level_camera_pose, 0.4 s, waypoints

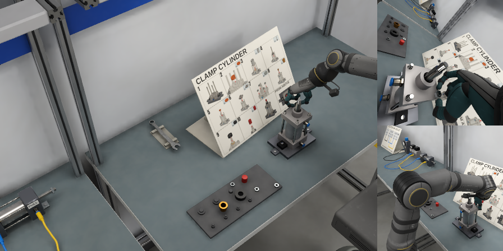R 328 1083 1111, 0 100 0, -99 0 14, 7, tips 8 25 90, 22 52 92, 5 38 60. Base. Camera 1220, -2 72 69, 100 3 0
R582771528500600500401500514007t500500500i500500500m500500500 B500500500

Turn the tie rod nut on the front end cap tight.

R582771528500600500401500514000t502509499i499490498 B500501500
